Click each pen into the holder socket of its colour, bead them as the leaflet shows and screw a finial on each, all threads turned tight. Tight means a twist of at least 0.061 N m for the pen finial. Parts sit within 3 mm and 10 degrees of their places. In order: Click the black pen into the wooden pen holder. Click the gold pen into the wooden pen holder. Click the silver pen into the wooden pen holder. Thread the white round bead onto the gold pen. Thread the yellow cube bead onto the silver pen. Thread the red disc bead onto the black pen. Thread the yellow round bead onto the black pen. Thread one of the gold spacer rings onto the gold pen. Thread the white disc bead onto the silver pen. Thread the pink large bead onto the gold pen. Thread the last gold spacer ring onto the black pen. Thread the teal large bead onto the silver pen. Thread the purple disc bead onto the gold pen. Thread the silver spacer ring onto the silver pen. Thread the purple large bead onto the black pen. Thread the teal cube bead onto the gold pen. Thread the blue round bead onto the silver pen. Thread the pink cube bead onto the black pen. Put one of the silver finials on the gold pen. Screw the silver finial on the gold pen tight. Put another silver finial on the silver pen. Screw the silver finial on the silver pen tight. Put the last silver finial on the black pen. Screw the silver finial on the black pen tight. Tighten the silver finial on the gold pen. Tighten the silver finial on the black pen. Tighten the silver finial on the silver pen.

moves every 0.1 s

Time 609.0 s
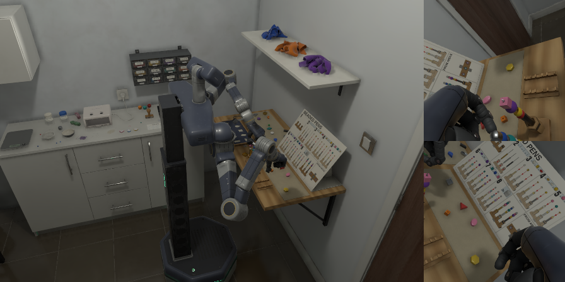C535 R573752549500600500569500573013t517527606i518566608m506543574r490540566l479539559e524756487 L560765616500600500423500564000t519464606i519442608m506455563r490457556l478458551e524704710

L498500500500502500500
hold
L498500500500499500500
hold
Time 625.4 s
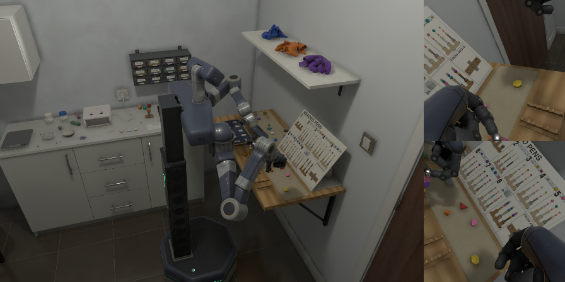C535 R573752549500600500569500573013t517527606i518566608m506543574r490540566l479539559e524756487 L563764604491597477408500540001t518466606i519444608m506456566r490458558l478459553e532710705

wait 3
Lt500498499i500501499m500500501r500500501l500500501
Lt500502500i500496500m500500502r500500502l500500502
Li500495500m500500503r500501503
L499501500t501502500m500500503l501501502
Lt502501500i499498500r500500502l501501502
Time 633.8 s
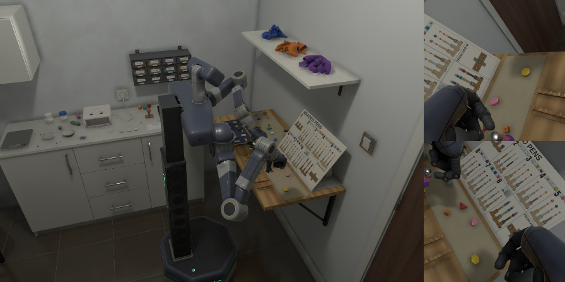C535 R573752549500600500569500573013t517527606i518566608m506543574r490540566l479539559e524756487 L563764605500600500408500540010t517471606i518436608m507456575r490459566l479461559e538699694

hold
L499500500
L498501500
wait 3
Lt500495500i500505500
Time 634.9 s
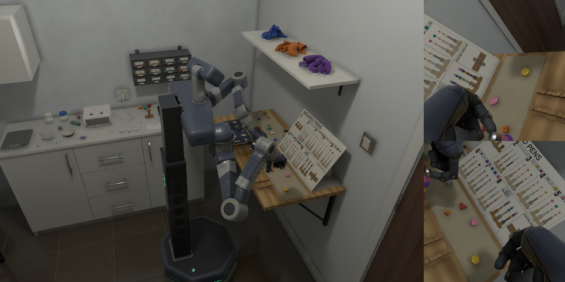C535 R573752549500600500569500573013t517527606i518566608m506543574r490540566l479539559e524756487 L563764604500600500408500540003t517466606i518441608m507456575r490459566l479461559e539700693

Lt500502500i500501499m500500499
Lt500499498i500502497m500500497r500500498l500500498
Lr500500497
Lt501496499i501504499m500500497l501500497
Lm500500497r500500497
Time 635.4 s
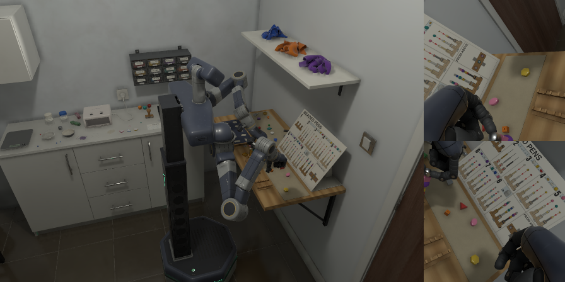C535 R573752549500600500569500573013t517527606i518566608m506543574r490540566l479539559e524756487 L563764604500600500408500540002t517466605i519443607m507456572r490459563l479461557e539700693

Lm500500497r500500497l501499498
Lm500500497l500500498
Lm500500497r500500497l500500498
Lm500500497l500499498
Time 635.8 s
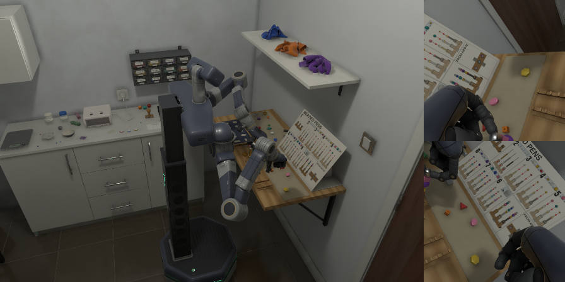C535 R573752549500600500569500573013t517527606i518566608m506543574r490540566l479539559e524756487 L563764604500600500408500540002t518466606i519443608m507456568r490460561l479460555e539699693

hold
Lr500499499l500499499
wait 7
Lt500498499i500501499m500500501r500500501l500500501
Lt500502500i500496500m500500502r500500502l500500502
Li500495500m500500503r500501503
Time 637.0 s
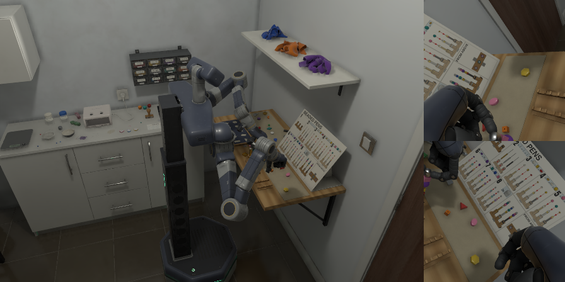C535 R573752549500600500569500573013t517527606i518566608m506543574r490540566l479539559e524756487 L563764604500600500408500540003t518467606i519441608m507456567r490459560l478459554e539699693

Lt501502500m500500503l500501502
Lt502501500i499498500m500500503r500500502l501501502
Lt503501500r500500502
Lt502500500i499501500m500500502
Lt501498500i500503500r500500502l500500501
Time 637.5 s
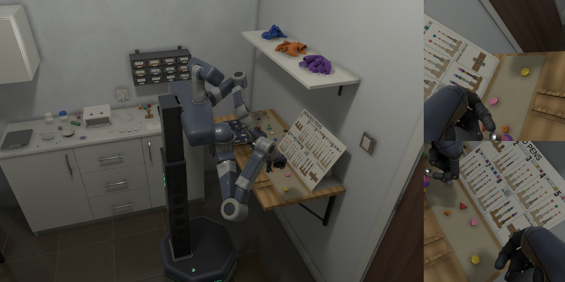C535 R573752549500600500569500573013t517527606i518566608m506543574r490540566l479539559e524756487 L563764604500600500408500540006t520468606i518438608m507456571r490460563l479460557e539700693

Lt500496499i501507499
Lt499493498i501508498m500500501l500500501
Lt498495498i501507498
hold
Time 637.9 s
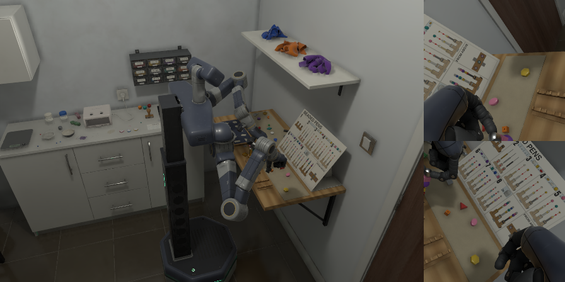C535 R573752549500600500569500573013t517527606i518566608m506543574r490540566l479539559e524756487 L563764604500600500408500540001t519465606i518443608m507456572r490459564l479460558e539700693

Lt497496499l500500501
Lt497495499i502505498m500500501r500500501
Lt496495498i503505498
Lt496494498i504506498
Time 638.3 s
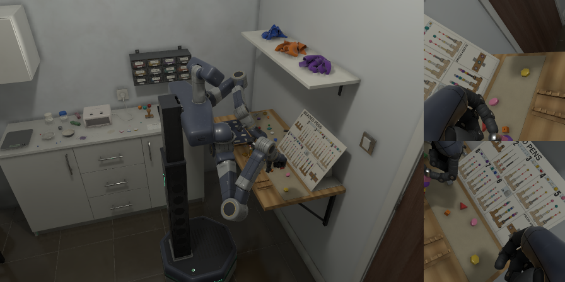C535 R573752549500600500569500573013t517527606i518566608m506543574r490540566l479539559e524756487 L563764604500600500408500540000t516465606i521443609m507456573r490459565l478460558e539699693

L499500501
Lt498493498i502507498
Lt498493498
Lt496499500i502501500
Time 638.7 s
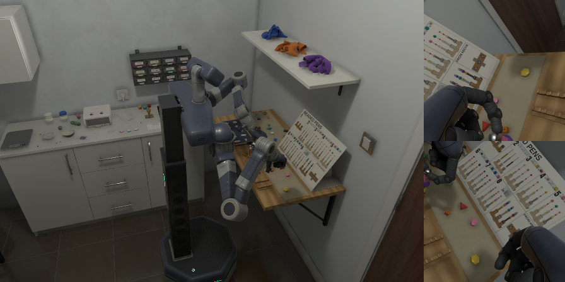C535 R573752549500600500569500573013t517527606i518566608m506543574r490540566l479539559e524756487 L563764604500600500408500540000t511463606i526445609m507456573r490459565l478460559e539699693

Lt496502500i503498500
Lt497503500i503497500
Lt500503500i500496500
Lt506503499i495495499
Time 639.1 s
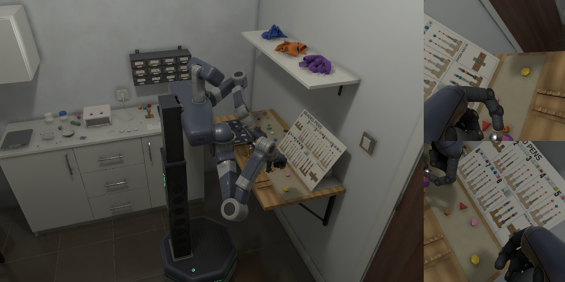C535 R573752549500600500569500573013t517527606i518566608m506543574r490540566l479539559e524756487 L563764604500600500408500540002t509466606i528442609m507456573r490459565l478460559e539700693

Lt510503499i490496499
Lt511502500
Lt507500500i495501500
Lt503497500i499505500
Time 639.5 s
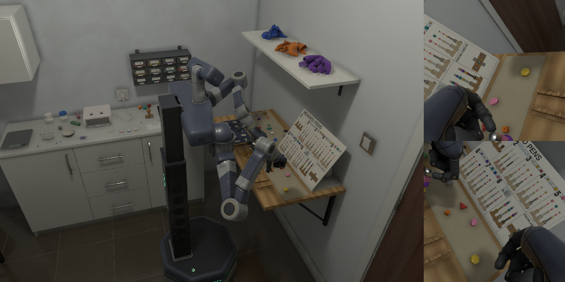C535 R573752549500600500569500573013t517527606i518566608m506543574r490540566l479539559e524756487 L563764604500600500408500540005t520467606i518439608m507456573r490459565l478460559e539700693

Lt500494499i501508499
Lt498494499i501507498
hold
Li501505498
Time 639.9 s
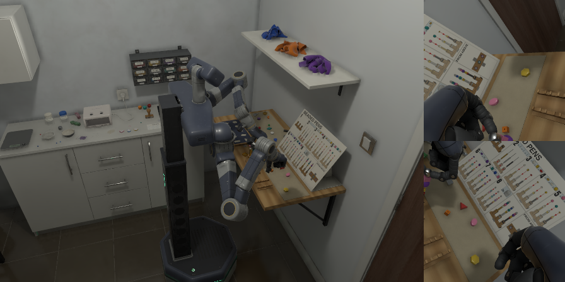C535 R573752549500600500569500573013t517527606i518566608m506543574r490540566l479539559e524756487 L563764604500600500408500540001t519465606i518443608m507456573r490459565l478460559e539700693

Lt498495498i502505498
Lt497495498i503506498
Lt496495498i503506497
Lt496494498i503507497
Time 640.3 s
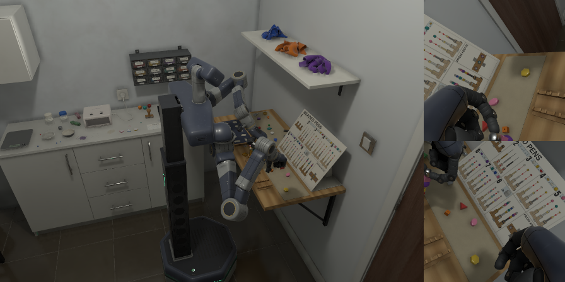C535 R573752549500600500569500573013t517527606i518566608m506543574r490540566l479539559e524756487 L563764604500600500408500540000t515465606i522443609m507456573r490459565l478460559e539699693

Lt497493498
Lt498493498
Lt497498500i501502500
Lt497501500i503499500
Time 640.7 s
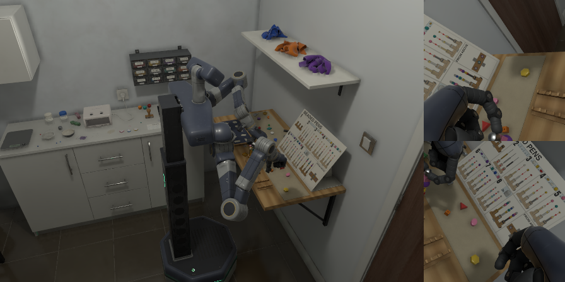C535 R573752549500600500569500573013t517527606i518566608m506543574r490540566l479539559e524756487 L563764604500600500408500540000t510463606i526445609m507456573r490459565l478460559e539699693

Lt496502500i503497500
Lt499503500
Lt503503500i497495500
Lt509503500i492496500
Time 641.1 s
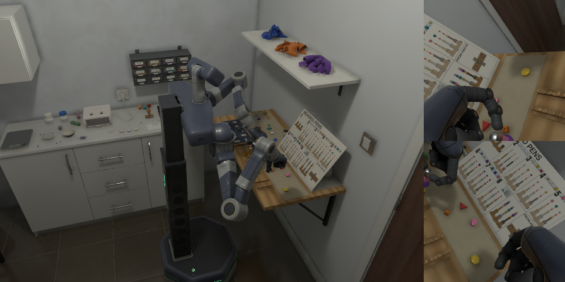C535 R573752549500600500569500573013t517527606i518566608m506543574r490540566l479539559e524756487 L563764604500600500408500540003t510466606i526440609m507456573r490459565l478460559e539700693

Lt511503500i490497500
Lt508501499
Lt504498499i497503499
Lt501495499i500507499
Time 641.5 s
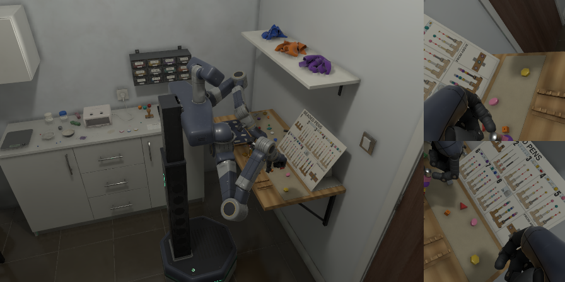C535 R573752549500600500569500573013t517527606i518566608m506543574r490540566l479539559e524756487 L563764604500600500408500540004t520467606i518440608m507456573r490459565l478460559e539700693

Lt500494499i501508498
Lt499495499
Lt498496499i501505498
Li502505498
Lt497495498
